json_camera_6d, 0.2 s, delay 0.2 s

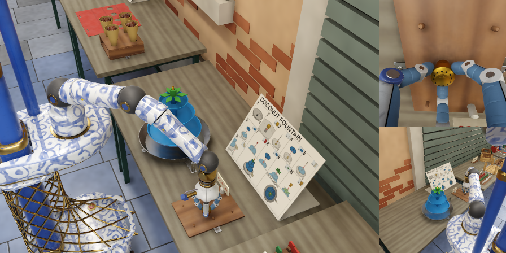R 62 308 1568, 1 76 65, 7 -65 76, 30, tips 0 -23 146, 20 11 146, -20 11 146. Base. Camera 2046, 0 -75 -66
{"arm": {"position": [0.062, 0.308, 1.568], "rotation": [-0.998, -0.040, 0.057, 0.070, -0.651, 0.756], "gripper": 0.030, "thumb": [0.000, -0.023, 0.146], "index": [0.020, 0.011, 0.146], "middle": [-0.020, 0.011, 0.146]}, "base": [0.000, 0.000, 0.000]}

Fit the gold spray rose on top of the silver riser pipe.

{"arm": {"position": [0.061, 0.281, 1.548], "rotation": [-0.999, -0.029, 0.044, 0.052, -0.652, 0.757], "gripper": 0.014, "thumb": [0.000, -0.006, 0.138], "index": [-0.001, -0.001, 0.135], "middle": [0.001, -0.001, 0.135]}, "base": [0.000, 0.000, 0.000]}
